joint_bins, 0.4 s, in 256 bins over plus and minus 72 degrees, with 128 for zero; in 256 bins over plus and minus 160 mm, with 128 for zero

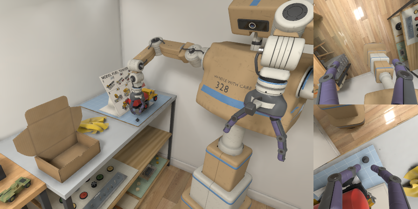R joints 39 94 -64 107 -65 -4 113, 213 -552 84, 0 0 -100, 99 -17 0, 24, tips 0 -20 146, 0 20 147. L joints 135 20 -108 99 -84 41 -106, 364 188 378, 0 0 -100, 0 -100 0, 126, tips 0 75 146, 0 -74 147. Torso joints 610. Base. Camera 832 313 690, -60 -66 -46, -75 66 3

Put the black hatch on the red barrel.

122 123 123 121 139 125 124 47 128 128 128 128 128 128 128 128 128 128 128 128 128 255 128 128 128 128 128 128 128 128 128 128
